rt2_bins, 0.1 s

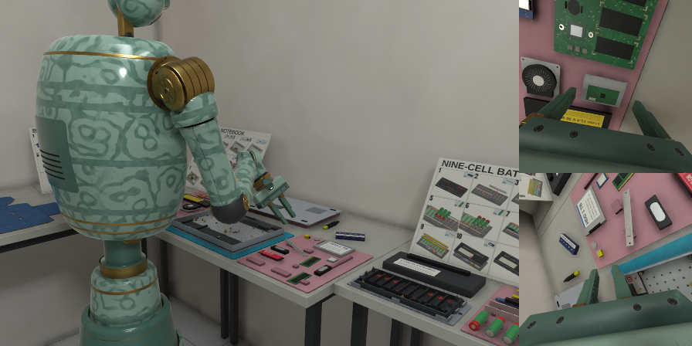R 453 -200 67, 34 -49 -80, -86 19 -48, 25. L 397 357 52, 0 0 -100, 0 100 0, 101. Base. Camera -538 -1045 506, 70 68 -22, 70 -71 1

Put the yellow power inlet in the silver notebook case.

0 129 127 128 131 125 114 198 128 128 128 128 128 128 20 128 128 128
